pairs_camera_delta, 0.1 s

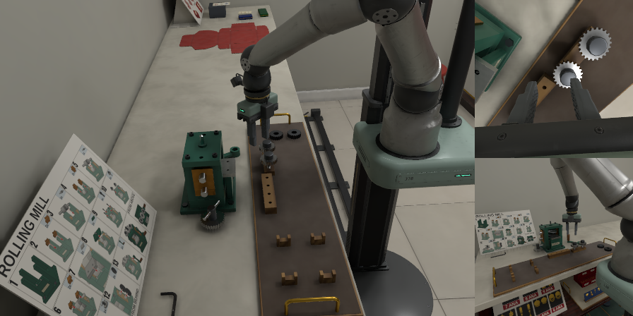R 61 -57 1117, 7 83 56, 72 -42 55, 40. Base. Camera 718, -7 -83 -56

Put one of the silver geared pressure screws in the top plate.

position x=+14 y=+11 z=+10 rotation rx=-1.1 ry=-16.6 rz=-11.4 | base forward=+0 left=+0 turn_left=+0.0
